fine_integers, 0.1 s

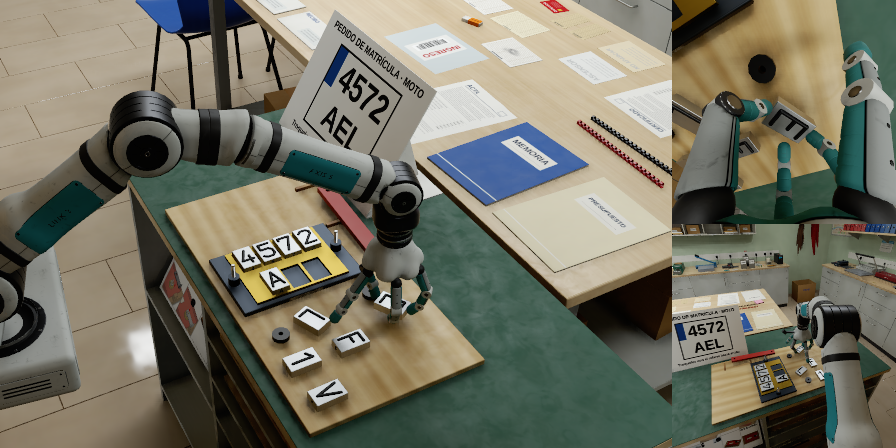R 705 -101 904, 0 0 -100, 36 -93 0, 54, tips 0 -36 146, 96 -31 142, 22 31 147, -18 25 145, -100 -33 140. Base. Camera 199 -1145 1990, 28 73 -62, 94 -35 1
70527,-10084,90408,-30890,-5674,-10,5373,0,-3564,14617,9639,-3141,14187,2156,3096,14689,-1822,2537,14492,-10048,-3290,13956,0,0,0

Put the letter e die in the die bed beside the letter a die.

69444,-8638,92114,-29968,-9396,8,3836,0,-3149,14444,9358,-3044,14363,1818,2409,14471,-1742,2459,14492,-10032,-3295,13967,11,6,-2
